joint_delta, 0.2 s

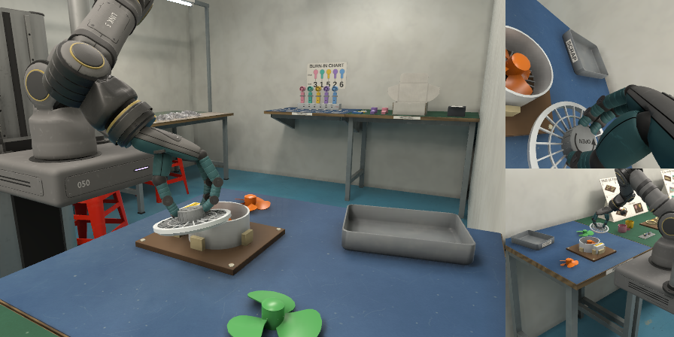R joints -14 48 -56 100 -83 -68 50, 538 -132 903, 22 -6 -97, 72 68 12, 28, tips 11 19 104, 20 58 105, 5 60 105. Torso joints 541. Base. Camera 853 -493 1064, -50 84 -23, 86 51 -1

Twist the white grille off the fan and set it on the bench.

R582611524360471506690485t502522494i499491498m500490497 B500500500
